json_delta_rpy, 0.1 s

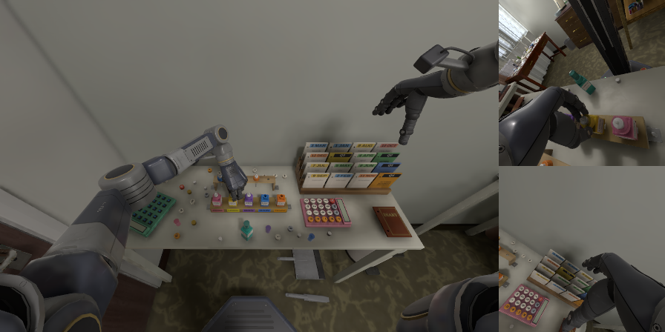R 485 -345 433, 0 0 -100, 100 0 0, 96, tips 15 -12 123, 21 106 124, 4 106 125, -13 107 122, -28 104 102. L 502 61 94, 0 -1 -100, 84 54 -1, 17, tips 17 -30 125, 23 -64 126, 6 -59 125, -11 -43 56, -22 -42 51. Base. Head 0 48. Camera 116 -4 694, 67 0 -75, 0 -100 0

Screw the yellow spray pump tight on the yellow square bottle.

{"right": {"position": {"x": -0.1, "y": 0.3, "z": 0.2}}, "left": {"grip": 0.02, "index": {"index_x": -0.8, "index_y": 0.9, "index_z": -0.5}, "middle": {"middle_x": -0.1, "middle_y": -0.9, "middle_z": 0.2}}}
